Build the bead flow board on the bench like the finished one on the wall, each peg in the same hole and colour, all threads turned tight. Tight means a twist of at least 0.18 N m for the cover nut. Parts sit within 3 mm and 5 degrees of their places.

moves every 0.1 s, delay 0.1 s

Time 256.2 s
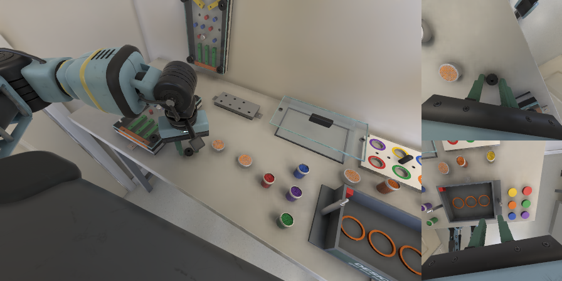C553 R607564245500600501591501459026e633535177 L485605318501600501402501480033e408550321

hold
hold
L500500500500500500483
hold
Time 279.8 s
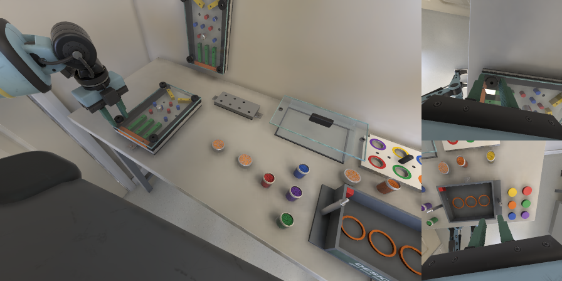C553 R607564245500600501591501459026e633535177 L431596342500600501559499580032e370542295

L500500500500440500500
L500499500500449500500
L500500500499472500500
hold
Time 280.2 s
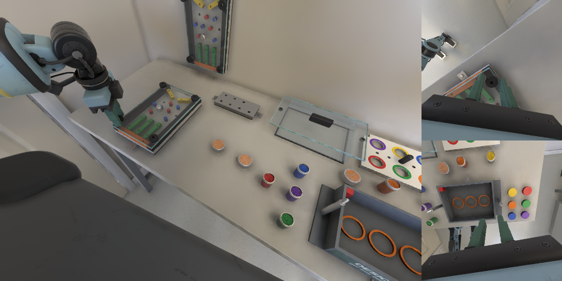C553 R607564245500600501591501459026e633535177 L431596342500600501476499597032e370542295

L500500500500499500500
hold
hold
L500500500500500500483
hold
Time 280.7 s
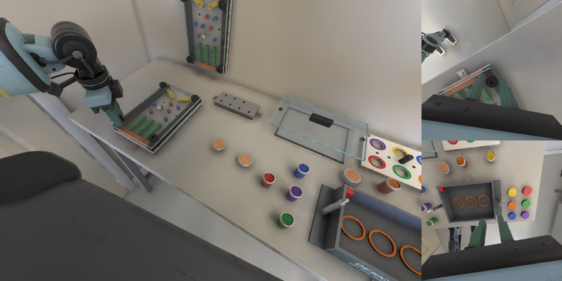C553 R607564245500600501591501459026e633535177 L431596342500600501473499596032e370542295

hold
hold
L500500500500509500500
L500500500500531500500
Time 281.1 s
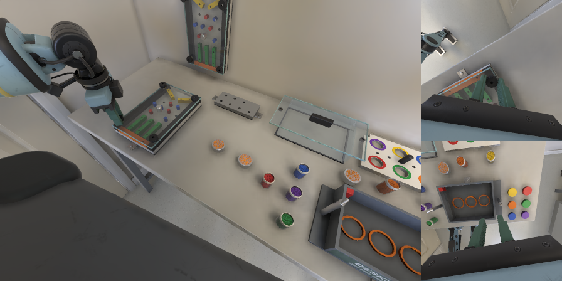C553 R607564245500600501591501459026e633535177 L431596342500600501473499596025e370542295

L500500500500550500500
L500500500500558500500
L500500500500559500500
L500500500500558500500
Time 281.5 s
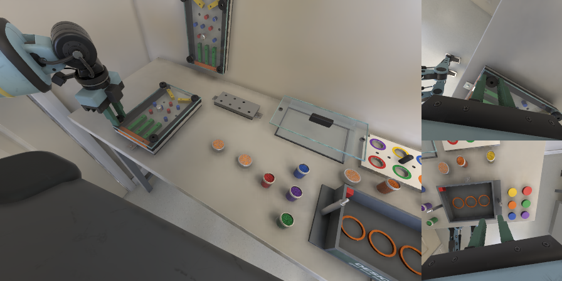C553 R607564245500600501591501459026e633535177 L431596342500600501534499594025e370542295

L500500500500558500500e499497500
L500501500500559500500
L500500500500559500500
L500500500500558500500
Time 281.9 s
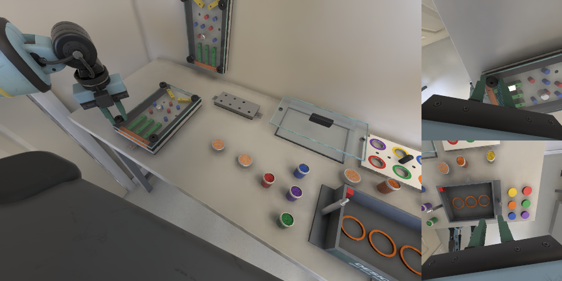C553 R607564245500600501591501459026e633535177 L431596342500600501594500535025e370541295

L500500500500558500500
L500500500500559500500
L500500500500559500500
L500500500500558500500e499497500
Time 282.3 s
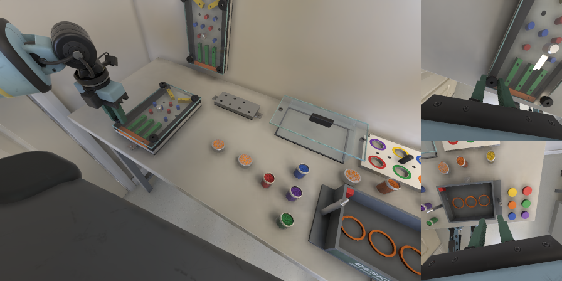C553 R607564245500600501591501459026e633535177 L431596342500600501588500452025e370542295

L500500500500558500500
L500500500500559500500
L500500500500559500500
L500500500500558500500
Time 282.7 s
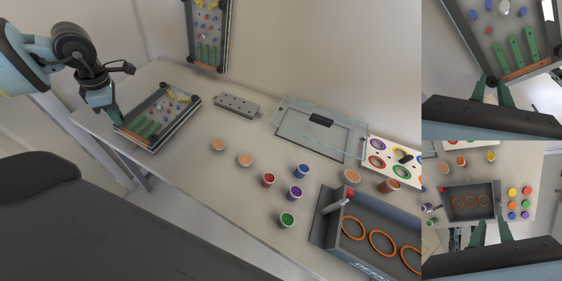C553 R607564245500600501591501459026e633535177 L431596342500600501532501405025e370541295

L500500500500558500500
L500500500500559500500
L500501500500559500500
L500501500500558500500e499497500
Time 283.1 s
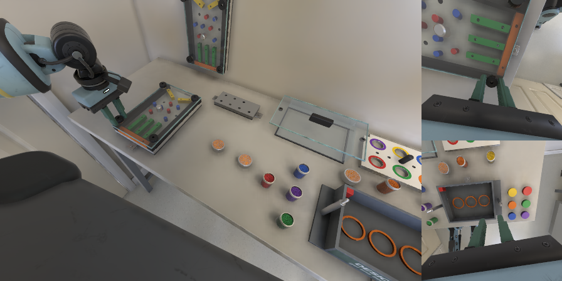C553 R607564245500600501591501459026e633535177 L431596342500600501440501420025e370542295

L500501500500558500500
L500500500500559500500
L500500500500555500500
L500501500500546500500
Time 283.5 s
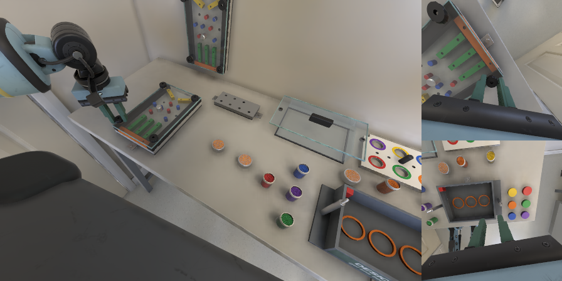C553 R607564245500600501591501459026e633535177 L431596342500600501401500483025e370541295

L500501500500535500500
L500500500500521500500
L500500500500512500500
L500500500500509500500
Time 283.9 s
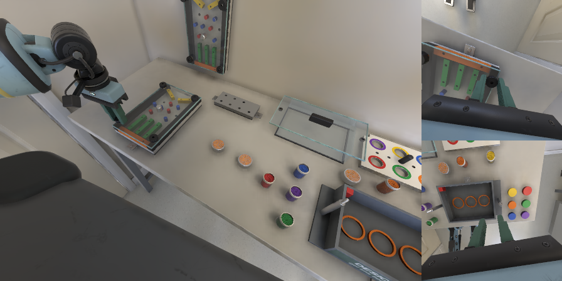C553 R607564245500600501591501459026e633535177 L431596342500600501410500543025e370542295

L500500500500508500500
L500500500500508500500
L500500500500508500500
L500500500500508500500
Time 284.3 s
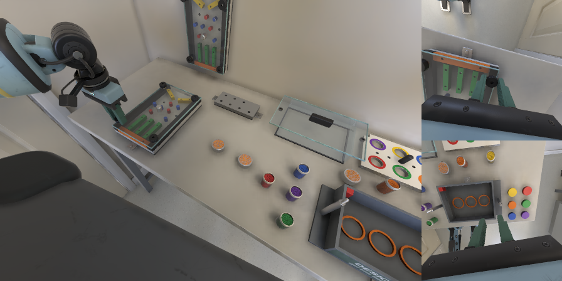C553 R607564245500600501591501459026e633535177 L431596342500600501415500552025e370542295

L500500500500507500500
L500500500500506500500
L500500500500506500500
L500500500500506500500
